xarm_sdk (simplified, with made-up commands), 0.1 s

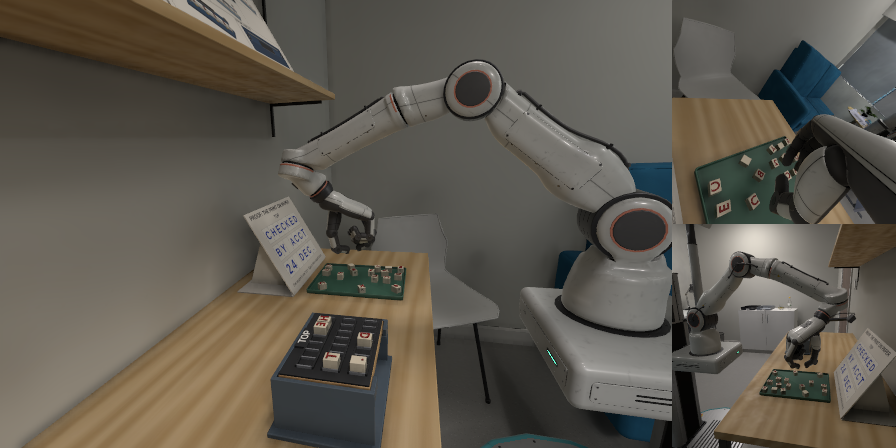R 590 -191 79, -6 -2 -100, -84 -55 6, 6, tips 24 46 155, 25 86 156, 9 62 105, -14 57 94, -30 55 85. Base. Camera 418 679 379, 24 -94 -24, -97 -24 -3
arm.set_servo_cartesian([589.7, -191.3, 79.1, 176.4, 1.1, -56.9])
arm.set_gripper_position(39)
arm.move_thumb(24.4, 46.5, 154.7)
arm.move_index(25.3, 86.4, 156.4)
arm.move_middle(8.8, 61.7, 105.5)
arm.move_ring(-13.8, 57.0, 93.5)
arm.move_little(-30.4, 55.0, 84.8)
base.move(0.0, 0.0, 0.0)

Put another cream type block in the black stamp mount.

arm.set_servo_cartesian([600.0, -232.2, 59.2, 176.2, 0.0, -52.9])
arm.set_gripper_position(36)
arm.move_thumb(24.5, 46.9, 155.0)
arm.move_index(25.2, 86.2, 156.3)
arm.move_middle(9.2, 62.1, 105.2)
arm.move_ring(-13.9, 57.1, 92.9)
arm.move_little(-30.1, 55.1, 84.8)
base.move(0.2, 0.0, 0.0)
